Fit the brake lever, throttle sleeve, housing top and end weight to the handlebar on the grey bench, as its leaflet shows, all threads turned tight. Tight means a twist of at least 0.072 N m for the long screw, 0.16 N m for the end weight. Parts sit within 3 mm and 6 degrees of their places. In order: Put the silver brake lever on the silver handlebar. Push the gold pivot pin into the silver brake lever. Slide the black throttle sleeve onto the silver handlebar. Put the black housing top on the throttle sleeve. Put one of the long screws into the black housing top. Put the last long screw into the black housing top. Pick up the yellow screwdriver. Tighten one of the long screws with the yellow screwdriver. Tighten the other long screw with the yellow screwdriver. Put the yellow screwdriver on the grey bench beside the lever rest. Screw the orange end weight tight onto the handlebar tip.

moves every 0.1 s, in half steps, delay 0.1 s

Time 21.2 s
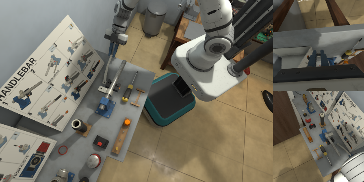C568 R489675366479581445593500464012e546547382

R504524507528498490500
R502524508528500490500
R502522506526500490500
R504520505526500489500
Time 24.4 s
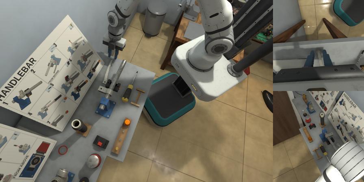C568 R490679369490596475595502469031e546545373

R499486498497452513500
R499488496496444516500
R498488494495440518500
R496490495495438520500
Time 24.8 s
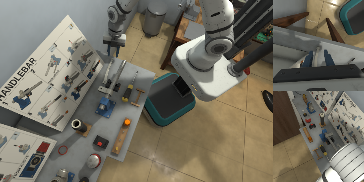C568 R490676368490594468598514513034e547544374

R498492492496440522500
R498492492496440522500
R498492492494440524500
R496492493494442524500
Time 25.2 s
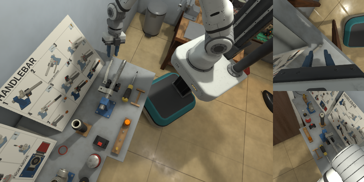C568 R489674367490592462582529549034e547545376

R496492493495442526500
R498494492494442529500
R497494490494444529500
R497494490494444531500
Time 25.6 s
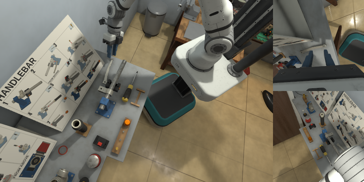C568 R488672365490588453542547578034e546546377

R497494490493444533500
R496494493493446533500
R496494493493448535500
R497494490494448537500
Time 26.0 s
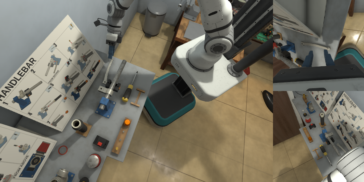C568 R488671363489582445496555583034e545547379

R497496490494448539500
R495496491494450539500
R496496493495450541500
R497496490495452541500
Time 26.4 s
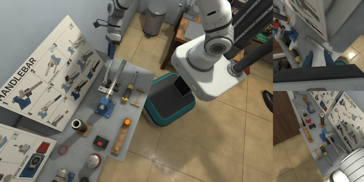C568 R487671361487577438456552573034e544549381

R497496490495452543500
R497496490494454545500
R495498491494456545500
R497500488496456545500
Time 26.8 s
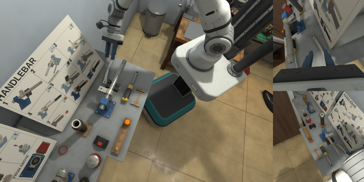C568 R486670359486570430417530547034e543551383

R497500488497458547500
R497502490496462545500
R498504492496470537500
R498502494497478526500
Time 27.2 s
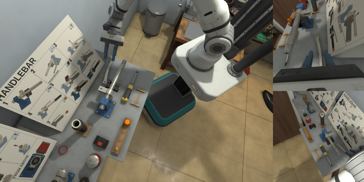C568 R486670357484564425403506525034e540554385

R499500496499488513500
R500500500
hold
hold
R499518488
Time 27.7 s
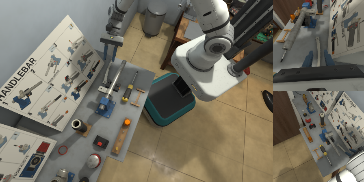C568 R485671357485563424402500520034e540554385

R495536476499500502500
R494540473
R495536476
R498530478
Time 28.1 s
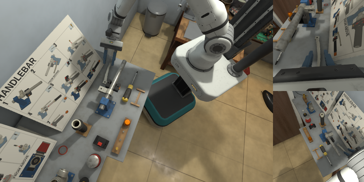C568 R485677352484562423402499519034e535560383

R497526482
R498520486
R499514490
hold
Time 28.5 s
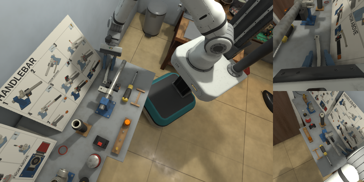C568 R484683348484562423402499520034e532563382

hold
R500500500500500500466
R500500500
hold
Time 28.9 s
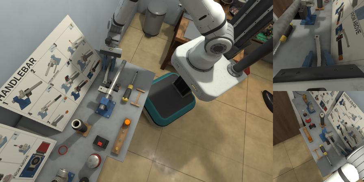C568 R484683348484562423402499520034e532563382

hold
hold
hold
hold
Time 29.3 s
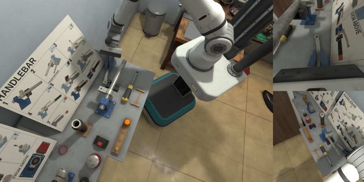C568 R484683348484562423402499520011e532563382

hold
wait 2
R505484505
R513466511
R516456514
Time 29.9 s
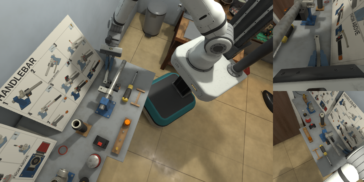C568 R485680349484562423402499520011e534560382

R515454510
R509444504
R503432495
R491422482
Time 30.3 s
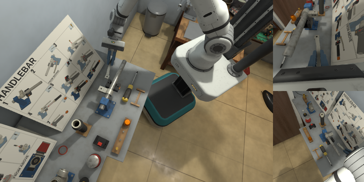C568 R487666350484563424402499520011e541551381

R478418467498500501500
R466424452
R459440443498502501500
R457474437
